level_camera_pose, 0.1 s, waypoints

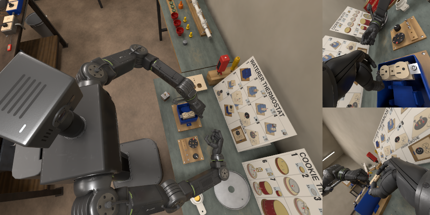R 198 843 221, -64 -10 77, 77 -8 63, 13, tips 14 22 90, 14 58 92, 6 37 62, -8 34 56, -18 33 50. L 146 865 337, 9 99 8, -67 0 75, 14, tips 14 -19 90, 15 -55 91, 5 -36 61, -8 -34 54, -17 -33 49. Base. Camera 953, -5 92 40, 100 6 0
R550711305436490577577492563013t500500500i500500500m500500500r500500500l500500500 L537716334509599508433500575014t500500500i500500500m500500500r500500500l500500500 B500500500

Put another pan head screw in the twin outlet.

R550711305436491576577492563014m500500499r500499499l500501499 L537715334509599508433500575015t500501500m500500501r500500501
